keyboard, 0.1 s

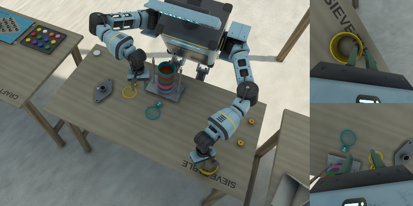R -81 1054 743, 0 99 -17, -100 -1 -6, 53. L 245 1178 350, 9 97 -24, -94 1 -33, 24. Base. Camera 1241, 0 85 52, 100 -1 0

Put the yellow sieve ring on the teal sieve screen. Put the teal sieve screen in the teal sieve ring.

R> d4 f5 q6
